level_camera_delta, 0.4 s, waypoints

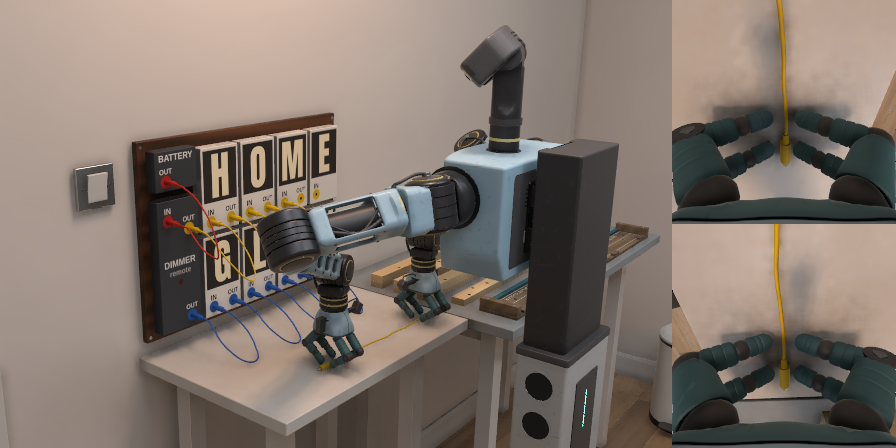R 218 745 1797, 0 100 0, -74 0 68, 18, tips 19 -17 109, 19 17 109, -19 17 109, -19 -17 109. L 1 745 1541, -1 100 0, 76 0 -65, 18, tips 19 17 109, 19 -17 109, -19 -17 109, -19 17 109. Base. Camera 741, 0 27 96, 100 -1 0

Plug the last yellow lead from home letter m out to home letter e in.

R501510500500500500492t500504500i500496501m500496501r500504501 L501509500500500500493t500496501i500504501m500504500r500496501 B500500500
